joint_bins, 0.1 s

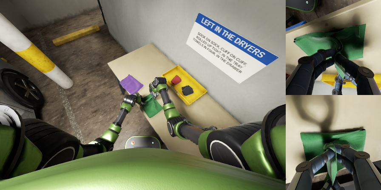R joints -11 13 75 18 -68 151, 530 -102 900, -27 -7 -96, -75 -62 25, 0, tips 0 -6 145, 12 5 146, -12 6 147. L joints -22 -6 91 3 -40 -140, 470 -7 901, 1 -50 -87, 99 14 -6, 0, tips 0 11 146, 12 -5 147, -12 -4 147. Torso joints 798. Base. Head 0 63. Camera 97 0 1784, 45 0 -89, 0 -100 0

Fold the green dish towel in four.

127 131 121 126 131 129 0 128 128 128 128 128 128 128 128 128 131 131 122 136 129 119 0 128 128 128 128 128 128 128 128 128 128 128 128 128 128 128
